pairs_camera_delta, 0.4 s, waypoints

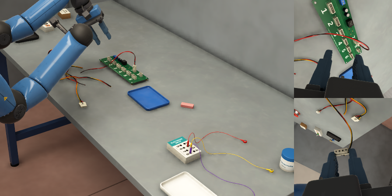R -292 -172 1632, -39 9 92, -49 82 -29, 22. L -170 -230 1789, 47 76 44, 88 -42 -22, 38. Camera 859, 4 -86 -51

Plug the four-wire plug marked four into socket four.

R: position x=+8 y=-12 z=+2 rotation rx=+16.6 ry=-11.5 rz=-21.7 grip=-21 | L: position x=-17 y=+9 z=-41 rotation rx=-27.5 ry=-11.7 rz=-5.4
